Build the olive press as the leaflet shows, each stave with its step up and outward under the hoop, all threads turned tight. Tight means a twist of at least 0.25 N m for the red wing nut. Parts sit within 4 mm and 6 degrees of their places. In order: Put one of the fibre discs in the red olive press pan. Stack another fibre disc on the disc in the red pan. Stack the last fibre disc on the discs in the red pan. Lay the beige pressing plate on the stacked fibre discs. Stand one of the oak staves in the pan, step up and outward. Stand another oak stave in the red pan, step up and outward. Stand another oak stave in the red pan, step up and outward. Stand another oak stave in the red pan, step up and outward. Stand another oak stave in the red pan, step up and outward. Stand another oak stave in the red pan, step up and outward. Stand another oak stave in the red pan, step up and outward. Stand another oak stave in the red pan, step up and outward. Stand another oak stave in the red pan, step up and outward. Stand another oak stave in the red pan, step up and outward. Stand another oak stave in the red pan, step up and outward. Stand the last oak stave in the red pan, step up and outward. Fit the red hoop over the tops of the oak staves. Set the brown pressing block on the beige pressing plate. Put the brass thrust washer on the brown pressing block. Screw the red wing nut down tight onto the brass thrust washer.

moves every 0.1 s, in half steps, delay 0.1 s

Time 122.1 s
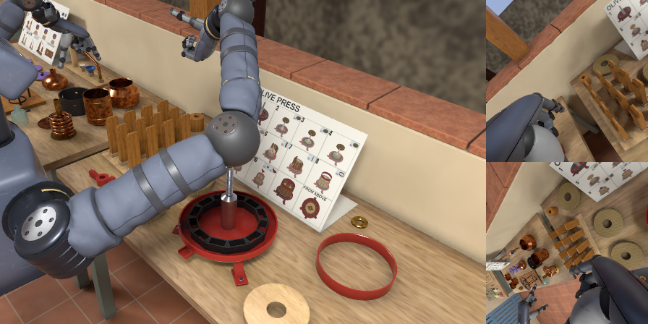C533 R470581515419496558513596525072t515488623i516605624m506544574r490540567l479539559e503592407 L388622566500600500423500436072t515512623i516395624m506456574r490460567l479461559e312627534

R498446491466522601500e511510478
R509446490462520604500e512510476
R517448490457516607500e512510476
R527450490452512608500e510510476
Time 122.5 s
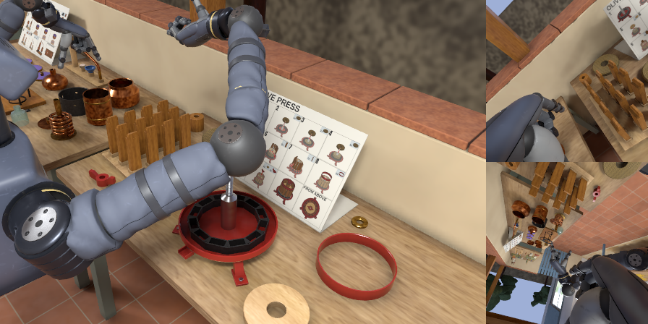C533 R472568514448461576444583504072t515488623i516605624m506544574r490540567l479539559e505594402 L388622566500600500423500436072t515512623i516395624m506456574r490460567l479461559e312627534

R533456489450506611500e510510476
R540460487449502615500e511510472
R548466487446496617500e510510474
R554470490448492617500e510512476
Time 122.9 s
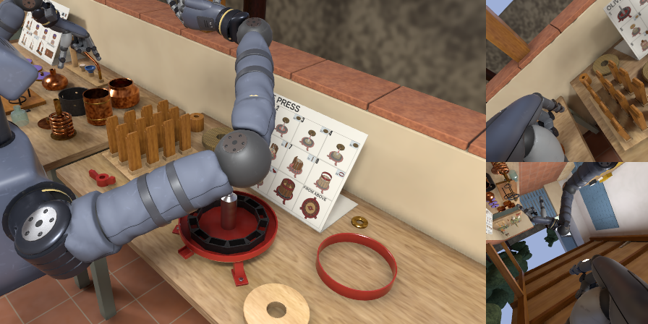C533 R481559512484467593401512488072t515488623i516605624m506544574r490540567l479539559e507596397 L388622566500600500423500436072t515512623i516395624m506456574r490460567l479461559e312627534

R561474494450490620500e509512478
R567478503451492624500e507510479
R574484517454502619500e504506484
R569496528458512603500
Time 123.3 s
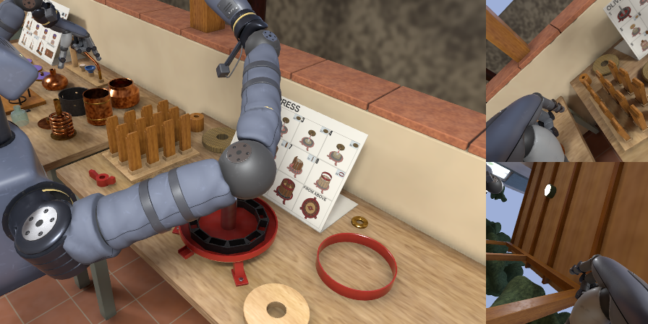C533 R495555512496497600432427495072t515488623i516605624m506544574r490540567l479539559e509597392 L388622566500600500423500436072t515512623i516395624m506456574r490460567l479461559e312627534

R560510534460518585500
R552522533461520571500
R543532528462520565500
R534542520461520563500
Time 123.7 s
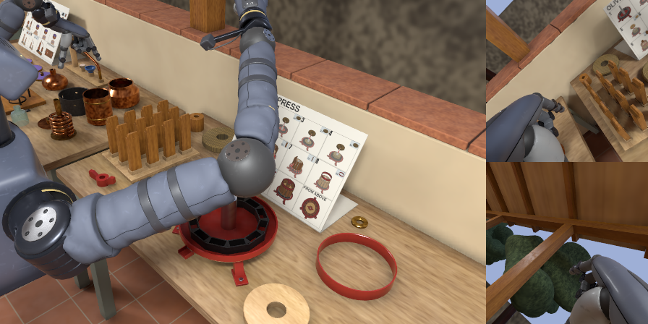C533 R508559519501527596488404527072t515488623i516605624m506544574r490540567l479539559e509596392 L388622566500600500423500436072t515512623i516395624m506456574r490460567l479461559e312627534

R525552514460520558500e499500512
R518554510459520554500e499502514
R511560507460520548500e496498516
R508558502460520540500e494492517
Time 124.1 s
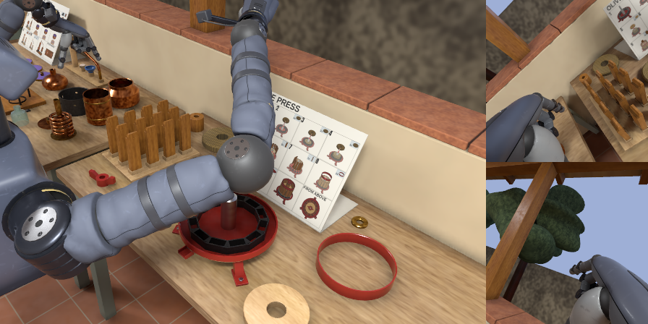C533 R513572522497554584533421552072t515488623i516605624m506544574r490540567l479539559e508596394 L388622566500600500423500436072t515512623i516395624m506456574r490460567l479461559e312627534

R505552497460520530500e491490521
R503548495460522522500e490488526
R503542495462522514500e487488530
R501536494463520510500e486488536
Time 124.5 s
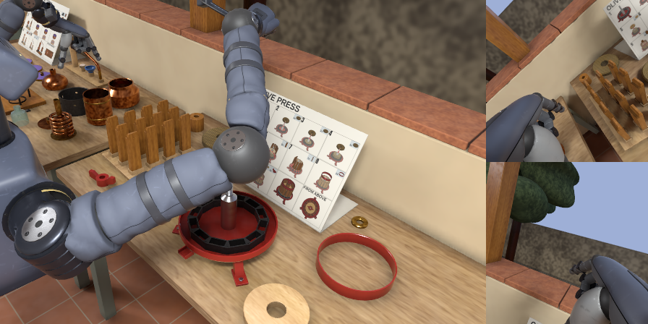C533 R514584520495575566556447564072t515488623i516605624m506544574r490540567l479539559e507594398 L388622566500600500423500436072t515512623i516395624m506456574r490460567l479461559e312627534

R502532490462518506500e484486535
R499528485463516502500e482486533
R498524483465514500500e482486533
R496520483467512501500e482488533
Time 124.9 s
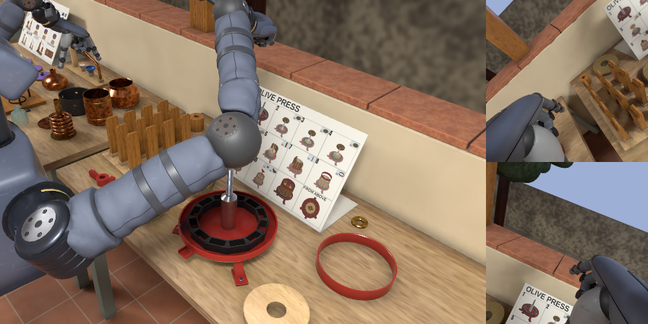C533 R514591517499590545566467568072t515488623i516605624m506544574r490540567l479539559e503592405 L388623566500600500423500436072t515512623i516395624m506456574r490460567l479461559e312627534

R494518482469512501500e483488531
R490516481471510500500e483490529
R490514481473508500500e483492527
R490510481475508500500e484492525
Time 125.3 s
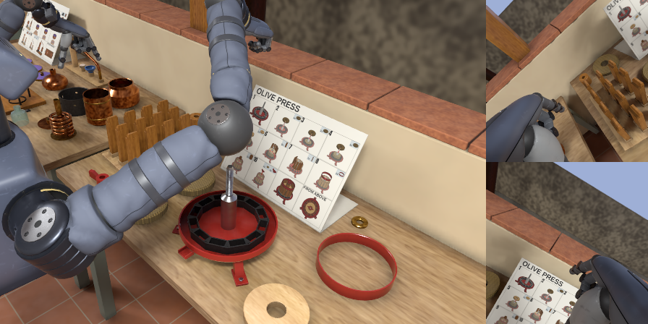C533 R513595513501597524572483568072t515488623i516605624m506544574r490540567l479539559e500590411 L388622566500600500423500436072t515512623i516395624m506456574r490460567l479461559e312627534

R490508481477508501500e485492521
R490506483481506502500e486494517
R489506485483504502500e488496516
R491504486485504501500e491496512
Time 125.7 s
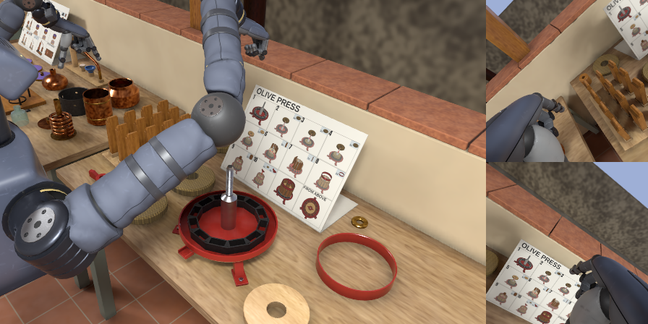C533 R510597508501600508575494566072t515488623i516605624m506544574r490540567l479539559e497588416 L388623566500600500423500436072t515512623i516395624m506456574r490460567l479461559e312627534

R493502488489504502500
R494502492492502500500
R497502495494500501500
hold
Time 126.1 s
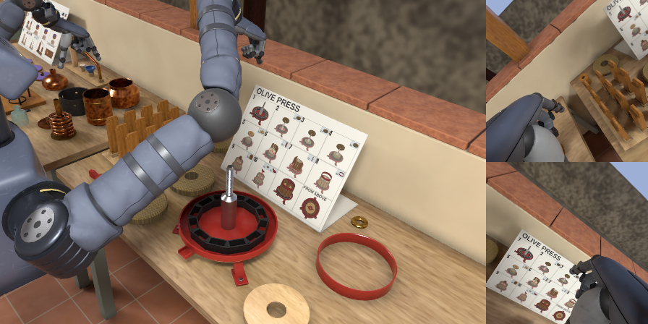C533 R509598506500600501576499565072t515488623i516605624m506544574r490540567l479539559e495587418 L388622566500600500423500436072t515512623i516395624m506456574r490460567l479461559e312627534

R500500498
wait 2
R494508499t500507502i500493502 L504506491500508500500t500493502i500507502
R487522495502496500500t500512501i500489501 L508516481502520500500t500488501i500511501
R476542490503490503500t500511501i500488501 L516534465502536500500t500489501i500512501
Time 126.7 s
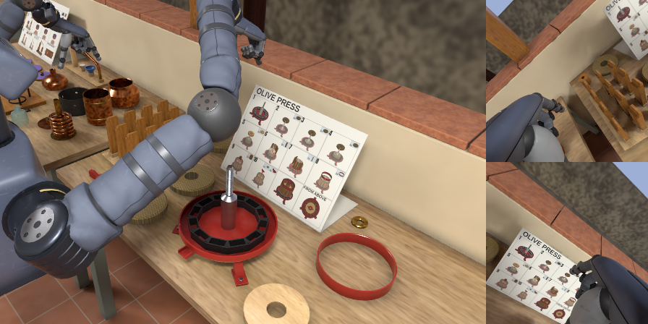C533 R508599505500600500576500565070t515489623i516604624m506544574r490540567l479539559e495587418 L388623565500600500422500438070t515511623i516396624m506456574r490460567l479461559e312628535

R466562488505484505500t500511500i500488500 L524550448503552503500t500489500i500512500
R454586485506480508500t500510500i500495500 L533568430505572503500t500490500i500505500e528582504
R445602481506476508500t500505500i500495500 L535584418507584504500t500495500i500505500e518578494
R439610480508474510500t500504500i500496500 L535594410508590502500t500496500i500504500e517580488
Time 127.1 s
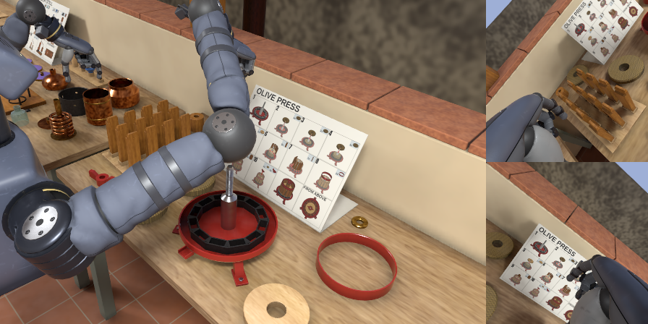C533 R501611503497600503569500572047t515504625i516589625m506544574r490540567l479539559e503596411 L393633555499600503404500471047t515496625i516411625m506456574r490460567l479461559e318643537

R437614479509474512500t500504500i500494500r500500499 L536596408508592500500t500496500i500506500r500500499e506566481
R439616480509474514500t500516499i500484499m500500497r500500497l500501498 L536598408509592496500t500484499i500516499m500500497r500500497l500499498e505556479
R439614478509474516500t500503500i500496500m501500500r500500499l500501500 L536598408509592496500t500497500i500504500m501500500r500500499l500499500e514556483
R437614479507474516500t500497500i500504500m500500501l500500501 L538596406508594494500t500503500i500496500m500500501l500500501
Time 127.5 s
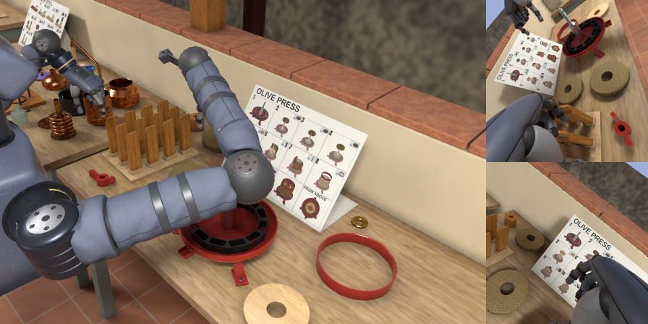C533 R488636499488599509554499584036t515511625i516581625m506544574r490540566l479539559e511612403 L401654536504599510407500537036t515489625i516419625m506456574r490460566l479461559e320657533

R437614479507472516500r500500501 L540594409508598492500r500500501
R437618479507472516500e506578475 L542592409504600491500
R437618481505474513500 L545586412502600490500
R440618482504474511500 L545576420502594490500e582538509
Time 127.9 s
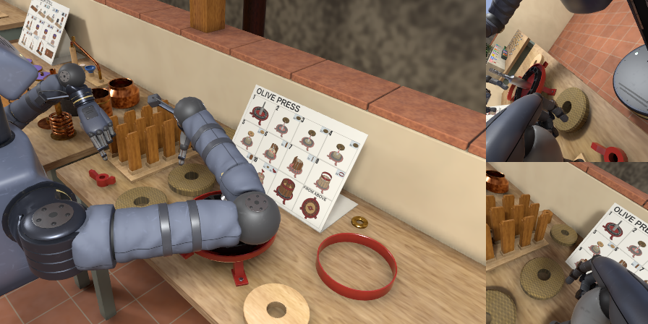C533 R473660495475596510536500593040t515509625i516584625m506544574r490540566l479539560e514629396 L410674516516598509455500589040t515491625i516416625m506456574r490460566l479461560e329668532

R448614484502478509500 L541566431500584492500e573514515
R463598489503484507500 L528550451499560496500e553504512
R479578493501492504500 L515534471499534498500e531500507
R491554496 L505524487500514500500e507496506
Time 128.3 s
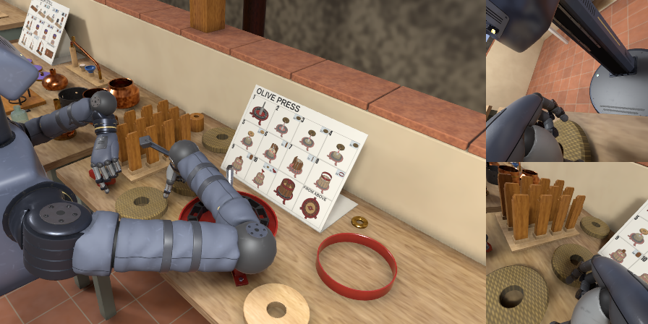C533 R462684491467594507521500598040t515508625i516585625m506544574r490540566l479539560e513644394 L419688501523597497513500599041t515492625i516415625m506456574r490460566l479461560e344673534

R496532499500498500500 L500518498500504500500e495492505
R500514500 L500510502e491494502
Le496496501
R502500500
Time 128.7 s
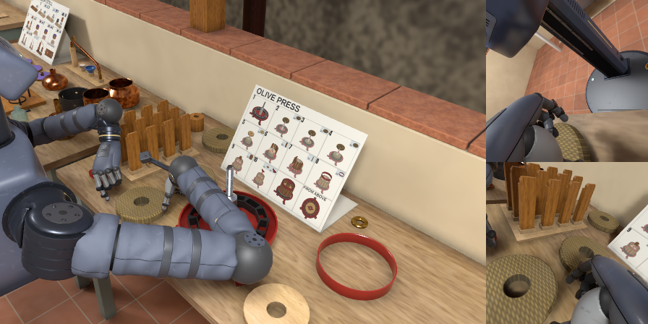C533 R461692491466594506519500598040t515508625i516585625m506544574r490540566l479539560e512648393 L419692499523597495520500598041t515492625i516415625m506456574r490460566l479461560e345672535

R500500500
R500502500 L500502500
R498512501 L500514498
R498524501 L500526498
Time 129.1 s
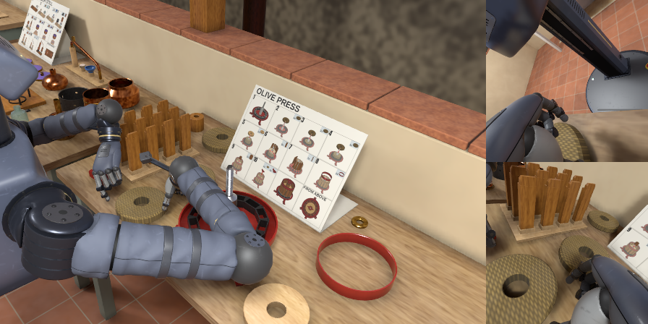C533 R461693491466594506519500598040t515508625i516585625m506544574r490540566l479539560e512648393 L419693499524597495519500598041t515492625i516415625m506456574r490460566l479461560e345672535

R494540501 L502540499
R492546500 L506546499
R483534502 L517532496
R476514505 L526514494
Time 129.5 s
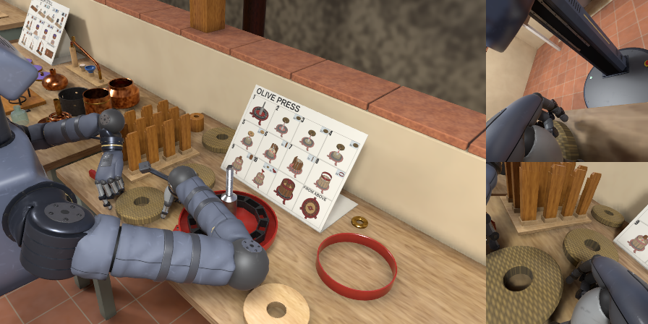C533 R459701491466594506519500598040t515508625i516585625m506544574r490540566l479539560e511653393 L420701499523597495519500598041t515492625i516415625m506456574r490460566l479461560e343675533

R474502504 L526502494
R476498505 L523498497i499500500
R481498502 L517498498t496499500
R485498501t505502500 L511496498
